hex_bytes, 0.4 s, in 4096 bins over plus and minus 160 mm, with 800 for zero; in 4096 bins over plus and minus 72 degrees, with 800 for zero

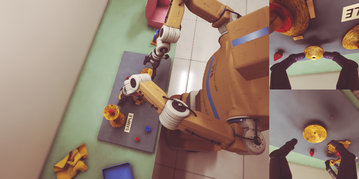R 4 953 509, -34 94 -10, 29 0 -96, 95, tips 0 -56 146, 0 55 146. L -147 973 355, -33 93 14, -41 0 -91, 45, tips 0 32 131, 0 -30 131. Base. Camera 1853, -7 92 38, 100 8 0

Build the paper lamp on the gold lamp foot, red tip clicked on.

8008008008008008003E380080080080080080070F7A13CC82E805873C28800800800800800800800800800
